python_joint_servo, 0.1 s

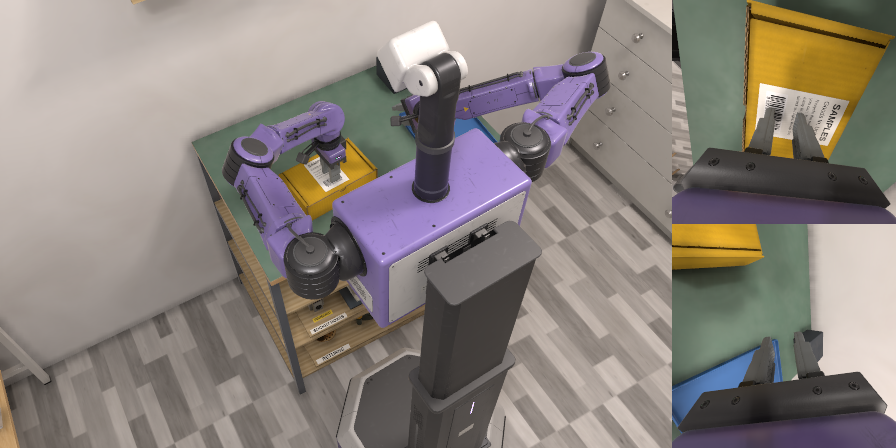R joints 90 74 63 128 3 59 -22, 525 -266 160, 76 3 -64, 64 2 77, 30. L joints 93 2 61 72 -57 -74 -1, 513 -30 80, 1 0 -100, 100 4 1, 28. Torso joints 818. Base. Camera -555 497 1475, 53 -26 -81, -51 -86 -6
right.servo_j([1.572, 1.296, 1.107, 2.241, 0.047, 1.027, -0.376])
right.gripper.move(0.030)
left.servo_j([1.619, 0.043, 1.059, 1.255, -0.993, -1.299, -0.020])
left.gripper.move(0.028)
torso.move(0.818)
base.move(0.000, 0.000, 0.000)

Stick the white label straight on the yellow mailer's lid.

right.servo_j([1.572, 1.298, 1.107, 2.246, 0.042, 1.032, -0.375])
left.servo_j([1.735, 0.132, 1.084, 1.378, -0.915, -1.364, 0.001])
left.gripper.move(0.060)
